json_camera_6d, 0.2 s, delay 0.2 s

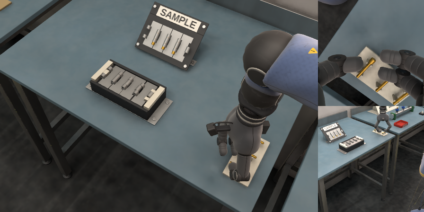R 175 135 810, -6 64 76, -7 -77 64, 23, tips 0 -23 159, 15 22 160, -15 22 160. Camera 776, 1 -59 -81
{"arm": {"position": [0.175, 0.135, 0.810], "rotation": [-0.996, 0.013, -0.094, -0.070, -0.767, 0.638], "gripper": 0.023, "thumb": [0.000, -0.023, 0.159], "index": [0.015, 0.022, 0.160], "middle": [-0.015, 0.022, 0.160]}}

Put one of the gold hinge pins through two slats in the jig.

{"arm": {"position": [0.174, 0.140, 0.819], "rotation": [-0.995, 0.012, -0.095, -0.070, -0.767, 0.638], "gripper": 0.014, "thumb": [0.000, -0.018, 0.159], "index": [0.015, 0.017, 0.160], "middle": [-0.015, 0.017, 0.160]}}
